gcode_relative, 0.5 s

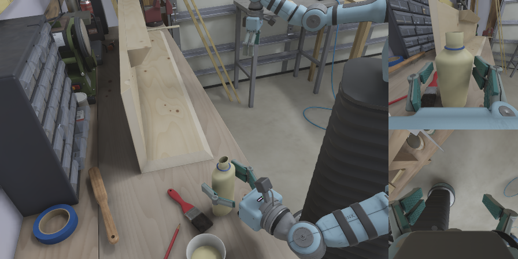R 552 -212 1127, 0 0 -100, 0 -100 0, 120. L 408 520 1115, 90 -43 -8, -43 -90 0, 86. Camera 239 951 1635, 38 -69 -62, -90 -44 -6

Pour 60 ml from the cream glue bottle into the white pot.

T2 G91 G1 X3.7 Y-1.3 Z-4.8 A0.0 B0.0 C0.9 S86.5
